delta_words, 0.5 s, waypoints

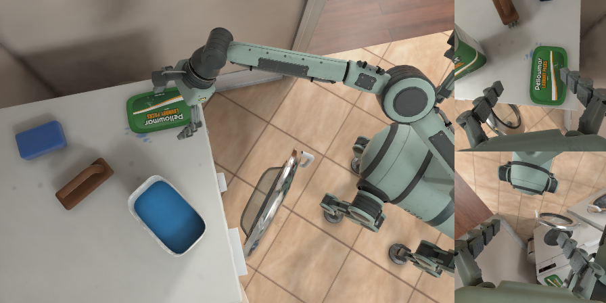R 424 663 328, 0 100 0, -54 0 -84, 116. L -137 789 305, -48 85 -19, -47 -7 88, 116. Camera 1730, 0 97 26, 100 0 0

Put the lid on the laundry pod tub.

R right 0 tipaway 0 L left 35 down 45 away 44 tipnear 5 cw 15 tipleft 1
